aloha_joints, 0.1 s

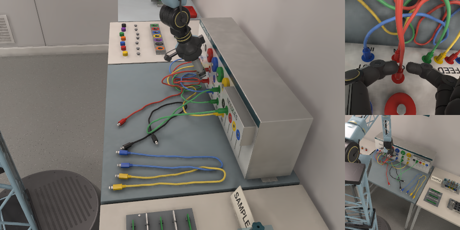R joints 17 68 0 105 -18 -21 -70, 734 -186 948, 45 -3 -89, 29 95 11, 13, tips 0 -20 158, 30 120 161, 0 17 161, -30 125 156. Torso joints 858. Camera 35 -1026 1566, 44 65 -62, 84 -54 3
[0.305, 1.182, -0.007, 1.840, -0.323, -0.358, -1.229, 0.09, 0.000, -0.020, 0.158, 0.030, 0.120, 0.161, 0.000, 0.017, 0.161, -0.030, 0.125, 0.156, 0.858]

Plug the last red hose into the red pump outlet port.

[0.311, 1.181, -0.006, 1.840, -0.327, -0.358, -1.229, 0.02, 0.000, -0.015, 0.158, 0.030, 0.124, 0.157, 0.000, 0.011, 0.161, -0.030, 0.125, 0.156, 0.858]
